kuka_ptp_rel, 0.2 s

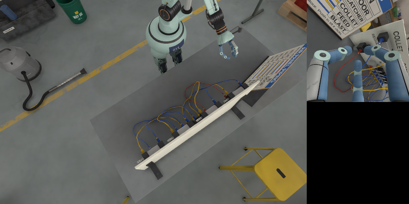R joints -19 4 136 44 -23 28, 501 103 1122, 81 0 -58, 30 -86 42, 30, tips 0 -23 147, 20 12 146, -20 11 146. Torso joints 314. Base. Camera 835 -601 2083, -35 14 -93, 55 83 -8

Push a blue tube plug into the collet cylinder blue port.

END
